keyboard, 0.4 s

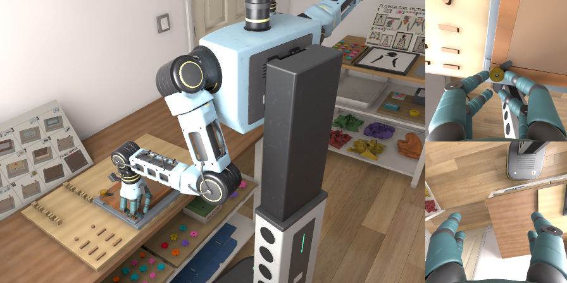R 191 480 1396, 0 100 0, -75 0 -66, 112, tips 19 -66 131, 19 66 131, -19 66 131, -19 -66 131. L -273 828 865, 0 100 1, 46 -1 89, 22, tips 19 20 131, 19 -18 132, -19 -14 131, -19 12 131. Base. Camera 904, -2 55 83, 100 4 0

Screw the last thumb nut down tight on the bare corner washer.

R> w1 L> d2 r1 w5 q13 x1 middle 0 4 0 ring 0 -6 0
